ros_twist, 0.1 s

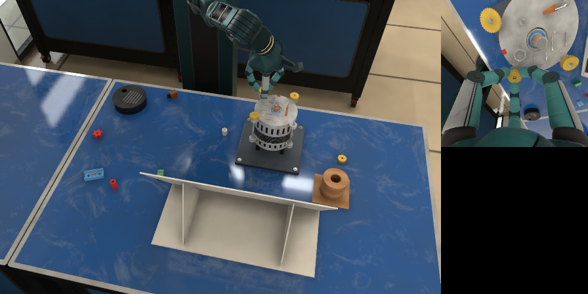R 356 295 179, 0 0 -100, 66 -75 0, 19, tips 0 -18 151, 16 9 152, -16 9 152. Base. Camera 1214 387 981, -61 -16 -78, -24 97 -1

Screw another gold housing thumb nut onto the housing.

twist: {linear: {x: -0.002, y: -0.002, z: -0.005}, angular: {x: 0.00, y: 0.00, z: 0.00}}
gripper: {position: 0.005}
thumb: {thumb_x: 0.000, thumb_y: -0.018, thumb_z: 0.017}
index: {index_x: 0.020, index_y: 0.000, index_z: 0.020}
middle: {middle_x: -0.001, middle_y: 0.011, middle_z: 0.004}
cmd_vel: {linear: {x: 0.000, y: 0.000}, angular: {z: 0.00}}
